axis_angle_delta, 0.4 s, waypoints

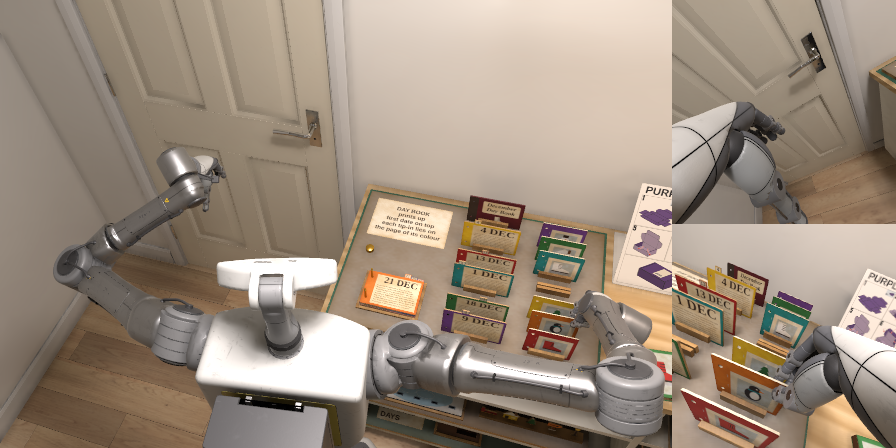R 382 -630 133, 4 27 -96, 99 -16 0, 0, tips 17 43 133, 25 56 135, 7 57 135, -11 55 129. L 585 334 291, 0 0 -100, -100 0 0, 104, tips 9 10 133, 25 -112 135, 7 -113 135, -11 -113 131. Base. Camera -467 -243 1523, 61 14 -78, 15 -99 -6

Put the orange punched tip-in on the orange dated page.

right position: 4.2 2.5 11.7; rotation: 0.07 0.99 -0.09 25.7; thumb: 0.2 1.9 -0.8; index: -0.3 -1.2 -0.6; middle: -0.1 -0.7 -0.3; ring: 0.0 0.1 0.1
left position: 0.0 0.0 0.0; rotation: -0.55 -0.83 0.14 0.1
base: 0.0 0.0 0.0
